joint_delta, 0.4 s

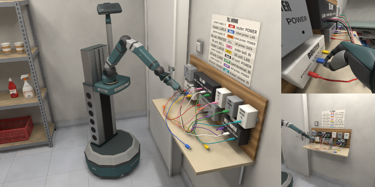R joints 3 30 97 -1 56, 754 4 967, 47 48 -74, 72 -70 0, 0, tips 15 39 123, 17 55 125, 7 44 67. Torso joints 539. Base. Camera 1377 -1409 1664, -53 74 -41, 82 57 -3

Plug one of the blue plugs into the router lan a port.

R495503493503502500t502517493i502482492m500501499 B500500499
